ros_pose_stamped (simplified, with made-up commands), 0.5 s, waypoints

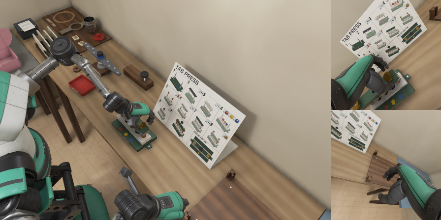R 440 -411 258, 0 0 -100, 100 -1 0, 50, tips 15 14 124, 24 79 126, 7 79 126, -10 40 66, -21 39 59. L 518 11 142, 0 1 -100, -99 -12 0, 44, tips 15 -18 124, 24 -76 125, 6 -76 125, -10 -40 66, -21 -39 59. Base. Camera 313 -658 1064, 27 58 -77, 91 -42 0
right_pose: {position: {x: 0.4398, y: -0.4111, z: 0.2582}, orientation: {x: 0.711, y: 0.703, z: 0.000, w: 0.003}}
right_gripper: {position: 0.0498}
right_thumb: {thumb_x: 0.0147, thumb_y: 0.0144, thumb_z: 0.1239}
right_index: {index_x: 0.0240, index_y: 0.0792, index_z: 0.1259}
right_middle: {middle_x: 0.0067, middle_y: 0.0793, middle_z: 0.1257}
right_ring: {ring_x: -0.0099, ring_y: 0.0401, ring_z: 0.0659}
right_little: {little_x: -0.0210, little_y: 0.0393, little_z: 0.0592}
left_pose: {position: {x: 0.5181, y: 0.0111, z: 0.1423}, orientation: {x: -0.749, y: 0.662, z: 0.003, w: 0.004}}
left_gripper: {position: 0.0437}
left_thumb: {thumb_x: 0.0149, thumb_y: -0.0176, thumb_z: 0.1244}
left_index: {index_x: 0.0237, index_y: -0.0763, index_z: 0.1253}
left_middle: {middle_x: 0.0061, middle_y: -0.0762, middle_z: 0.1251}
left_ring: {ring_x: -0.0097, ring_y: -0.0404, ring_z: 0.0658}
left_little: {little_x: -0.0215, little_y: -0.0388, little_z: 0.0592}
base: {forward: 0.0000, left: 0.0000, turn_left: 0.000}

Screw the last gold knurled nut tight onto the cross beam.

right_pose: {position: {x: 0.4397, y: -0.4110, z: 0.2581}, orientation: {x: 0.711, y: 0.703, z: 0.000, w: 0.003}}
right_gripper: {position: 0.0499}
right_thumb: {thumb_x: 0.0145, thumb_y: 0.0145, thumb_z: 0.1239}
right_index: {index_x: 0.0240, index_y: 0.0793, index_z: 0.1259}
right_ring: {ring_x: -0.0100, ring_y: 0.0401, ring_z: 0.0659}
right_little: {little_x: -0.0211, little_y: 0.0393, little_z: 0.0590}
left_pose: {position: {x: 0.5184, y: 0.0106, z: 0.1387}, orientation: {x: -0.750, y: 0.661, z: 0.001, w: 0.004}}
left_gripper: {position: 0.0339}
left_thumb: {thumb_x: 0.0149, thumb_y: -0.0228, thumb_z: 0.1244}
left_index: {index_x: 0.0237, index_y: -0.0713, index_z: 0.1252}
left_middle: {middle_x: 0.0061, middle_y: -0.0712, middle_z: 0.1251}
left_ring: {ring_x: -0.0097, ring_y: -0.0406, ring_z: 0.0658}
left_little: {little_x: -0.0213, little_y: -0.0388, little_z: 0.0592}
base: {forward: -0.0002, left: -0.0001, turn_left: -0.001}
